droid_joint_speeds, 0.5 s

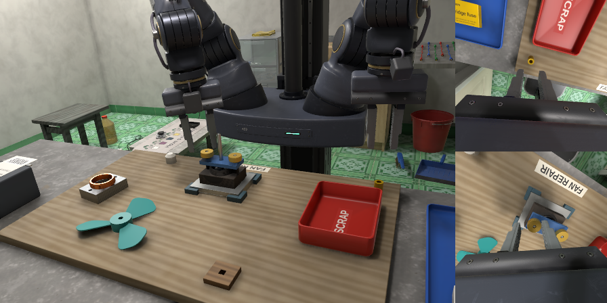R joints -14 39 11 97 -27 53 11, 458 -41 109, 0 8 -100, -51 86 7, 36. L joints 26 17 21 112 -33 54 -156, 399 293 125, 1 0 -100, 17 -98 0, 26. Torso joints 540. Base. Camera 1042 335 386, -80 -44 -40, -44 89 -9

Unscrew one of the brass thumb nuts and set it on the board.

[-0.36, -0.01, -0.50, 0.00, 0.39, -0.10, 1.93, 0.67, 0.00, 0.00, 0.00, 0.00, 0.00, 0.00, 0.00, 0.77, 0.001, 0.000, 0.000, 0.000]
